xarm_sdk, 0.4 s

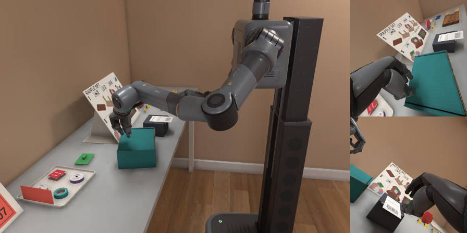R 374 -176 150, 73 -10 -68, 67 -9 73, 29, tips 17 24 124, 26 69 124, 6 69 124, -13 40 66. L 586 131 146, -9 -14 -99, -63 77 -5, 20, tips 17 -26 124, 25 -63 125, 6 -63 125, -13 -40 66. Base. Camera 328 1170 622, 5 -93 -36, -100 -5 -2
right.set_servo_cartesian([374.0, -176.0, 150.1, 132.9, 0.0, 82.1])
right.set_gripper_position(252)
right.move_thumb(16.8, 24.3, 123.7)
right.move_index(25.6, 69.3, 124.3)
right.move_middle(5.6, 69.3, 124.2)
right.move_ring(-13.1, 40.4, 66.5)
left.set_servo_cartesian([586.2, 130.7, 145.8, -177.0, -9.3, -141.1])
left.set_gripper_position(178)
left.move_thumb(16.6, -26.3, 123.8)
left.move_index(24.9, -62.9, 124.8)
left.move_middle(5.6, -62.9, 124.8)
left.move_ring(-13.1, -39.8, 66.2)
base.move(0.0, 0.0, 0.0)

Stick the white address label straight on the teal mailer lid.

right.set_servo_cartesian([374.0, -175.9, 150.1, 132.9, 0.0, 82.1])
right.move_thumb(16.8, 24.4, 122.9)
right.move_index(25.3, 69.6, 124.6)
right.move_middle(5.6, 69.4, 124.2)
right.move_ring(-13.1, 40.3, 65.8)
left.set_servo_cartesian([583.3, 125.5, 152.2, -175.3, -0.4, -155.6])
left.set_gripper_position(20)
left.move_thumb(16.7, -35.2, 123.9)
left.move_index(23.5, -52.4, 125.0)
left.move_middle(5.6, -52.4, 124.9)
left.move_ring(-13.4, -39.7, 66.3)
